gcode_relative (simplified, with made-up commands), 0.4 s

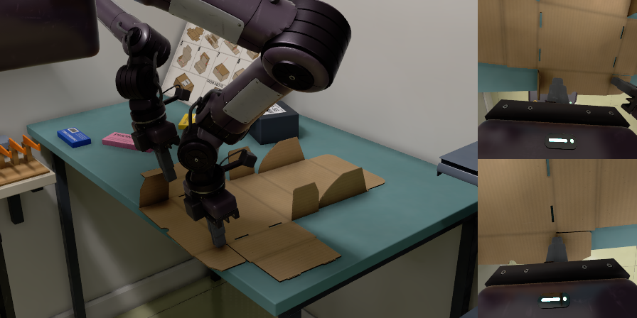R 314 -121 22, 21 9 -97, 1 -100 -9, 0. L 316 68 83, 21 -11 -97, 0 -99 11, 0. Base. Camera -221 -1006 635, 50 77 -40, 83 -56 -2

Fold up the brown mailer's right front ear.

T1 G91 G1 X-1.3 Y-60.1 Z5.6 A-3.9 B0.0 C0.1 S0.3
T2 G91 G1 X-0.2 Y-5.8 Z-61.1 A0.0 B0.0 C0.0 S1.3
